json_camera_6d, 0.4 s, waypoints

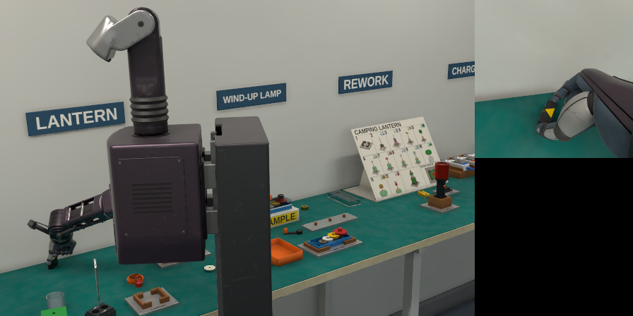R -558 305 1720, -39 88 28, 12 -25 96, 20, tips 13 16 105, 13 62 105, 5 37 62, -8 34 55, -17 33 50. Base. Camera 737, -3 -97 -25
{"arm": {"position": [-0.558, 0.305, 1.720], "rotation": [-0.915, -0.404, 0.006, 0.119, -0.254, 0.960], "gripper": 0.020, "thumb": [0.013, 0.016, 0.105], "index": [0.013, 0.062, 0.105], "middle": [0.005, 0.037, 0.062], "ring": [-0.008, 0.034, 0.055], "little": [-0.017, 0.033, 0.050]}, "base": [0.000, 0.000, 0.000]}

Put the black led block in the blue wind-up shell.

{"arm": {"position": [-0.559, 0.292, 1.717], "rotation": [-0.916, -0.401, -0.005, 0.106, -0.253, 0.962], "gripper": 0.004, "thumb": [0.014, 0.032, 0.101], "index": [0.014, 0.046, 0.102], "middle": [0.005, 0.037, 0.057], "ring": [-0.008, 0.034, 0.052], "little": [-0.017, 0.033, 0.047]}, "base": [0.000, 0.000, 0.000]}
